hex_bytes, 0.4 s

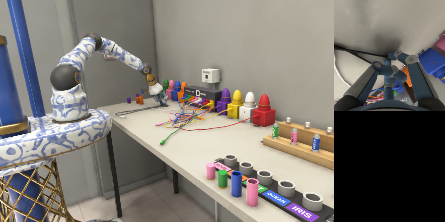R -52 345 1476, 32 91 27, 69 -42 59, 16, tips 0 28 102, 9 0 144, -10 1 145. Base. Camera 360, -2 26 97, 100 7 0

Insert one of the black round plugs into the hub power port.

80486B71D800800800E1D800800800800800800800800800800800800
